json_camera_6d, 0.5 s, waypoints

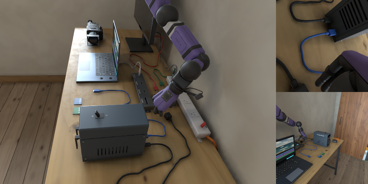R 107 92 802, -4 52 86, -80 50 -34, 50, tips 15 -9 122, 21 57 121, 4 56 123, -8 26 68, -19 29 65. Base. Camera 595, 12 -77 -63
{"arm": {"position": [0.107, 0.092, 0.802], "rotation": [0.602, 0.696, -0.392, -0.798, 0.500, -0.337], "gripper": 0.050, "thumb": [0.015, -0.009, 0.122], "index": [0.021, 0.057, 0.121], "middle": [0.004, 0.056, 0.123], "ring": [-0.008, 0.026, 0.068], "little": [-0.019, 0.029, 0.065]}, "base": [0.000, 0.000, 0.000]}

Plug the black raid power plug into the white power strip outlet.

{"arm": {"position": [0.122, 0.114, 0.804], "rotation": [0.598, 0.675, -0.433, -0.800, 0.469, -0.374], "gripper": 0.051, "thumb": [0.015, -0.009, 0.122], "index": [0.021, 0.057, 0.121], "middle": [0.004, 0.056, 0.123], "ring": [-0.009, 0.026, 0.068], "little": [-0.017, 0.029, 0.064]}, "base": [0.000, 0.000, 0.000]}
